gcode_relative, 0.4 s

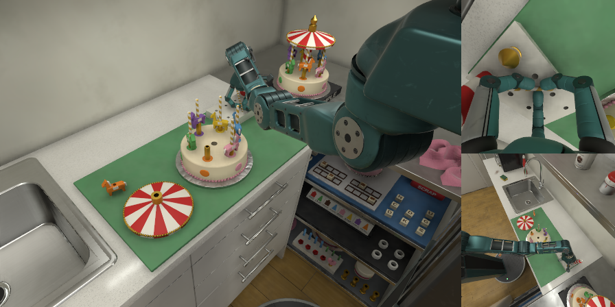R 619 -312 39, 0 0 -100, -37 93 0, 12, tips 0 -15 136, 11 6 137, -13 8 137. Base. Camera -10 409 654, 52 -54 -66, -71 -70 2

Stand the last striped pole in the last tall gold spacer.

G91 G1 X-0.1 Y0.0 Z-0.5 A0.0 B0.0 C0.0 S0.0
M100 (thumb) 0.0 5.5 0.0
M100 (index) -5.2 -2.4 -0.3
M100 (middle) -1.5 0.5 -0.5
